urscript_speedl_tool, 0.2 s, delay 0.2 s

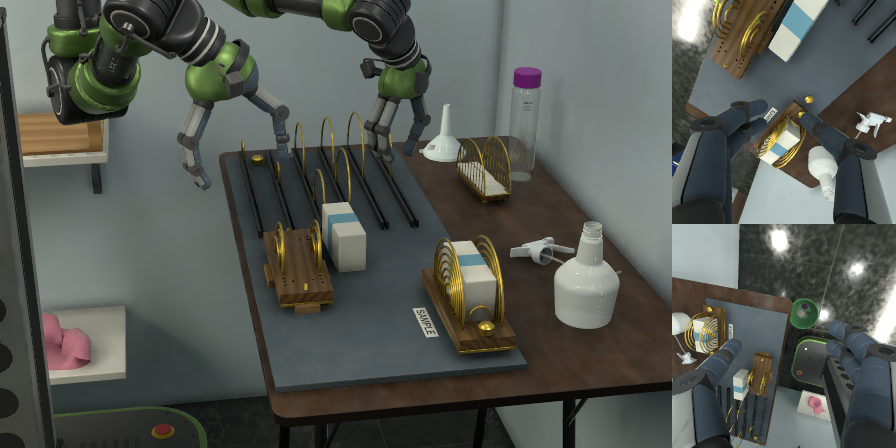R -114 526 1296, 20 98 -9, -90 15 -42, 95, tips 0 -57 145, 12 55 146, -12 55 147. L 100 646 1652, -8 99 -7, 73 10 68, 36, tips 0 27 145, 12 -26 147, -12 -26 147. Base. Camera 888, 0 43 90, 100 -1 0

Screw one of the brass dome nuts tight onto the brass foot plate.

speedl(in_tool([0.000, 0.000, 0.000, 0.00, 0.00, 0.00]), a=5) # right
rq_move(64) # right
set_thumb([0.000, 0.000, 0.000]) # right
set_index([0.000, 0.000, 0.000]) # right
set_middle([0.000, 0.000, 0.000]) # right
speedl(in_tool([-0.025, 0.100, -0.049, -0.12, 0.05, 1.43]), a=5) # left
rq_move(182) # left
set_thumb([0.000, 0.000, 0.000]) # left
set_index([0.000, 0.000, 0.000]) # left
set_middle([0.000, 0.000, 0.000]) # left
set_base([0.000, 0.000, 0.00])
